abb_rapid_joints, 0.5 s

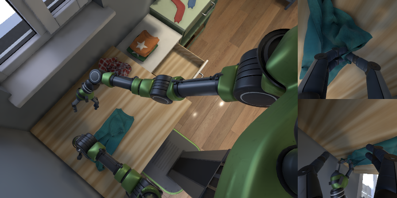R joints -18 31 45 66 -52 115, 618 111 902, -11 46 -88, -54 -77 -33, 90, tips 0 -54 146, 12 53 146, -12 53 146. L joints 1 -3 87 -19 -53 -146, 485 253 817, -7 -4 -100, 88 47 -8, 0, tips 0 5 141, 12 -8 144, -12 -8 144. Torso joints 754. Base. Camera 210 106 1918, 15 -24 -96, -79 -61 3
T_ROB_R: MoveAbsJ [-18.5,31.3,45.0,65.7,-52.3,115.5], vmax, fine, tool0;
T_ROB_R: g_MoveTo 90.2;
T_ROB_R: Set_thumb [0.0,-54.2,145.8];
T_ROB_R: Set_index [11.5,53.1,146.5];
T_ROB_R: Set_middle [-11.5,53.2,146.4];
T_ROB_L: MoveAbsJ [1.2,-2.7,86.8,-19.0,-53.2,-145.8], vmax, fine, tool0;
T_ROB_L: g_MoveTo 0.0;
T_ROB_L: Set_thumb [0.0,4.7,140.7];
T_ROB_L: Set_index [11.5,-7.9,144.3];
T_ROB_L: Set_middle [-11.5,-8.0,144.4];
Set_torso [753.5];
Set_base [0.0,0.0,0.0];

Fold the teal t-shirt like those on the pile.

T_ROB_R: MoveAbsJ [-18.5,31.3,44.9,65.7,-52.3,115.4], vmax, fine, tool0;
T_ROB_R: g_MoveTo 90.4;
T_ROB_R: Set_thumb [0.0,-54.4,145.8];
T_ROB_R: Set_index [11.5,53.0,146.8];
T_ROB_R: Set_middle [-11.5,52.9,146.8];
T_ROB_L: MoveAbsJ [0.9,-3.8,88.8,-26.2,-52.8,-137.5], vmax, fine, tool0;
T_ROB_L: Set_thumb [0.0,-10.3,132.6];
T_ROB_L: Set_index [11.5,5.4,137.8];
T_ROB_L: Set_middle [-11.5,6.9,137.3];
Set_base [-0.1,0.0,0.0];
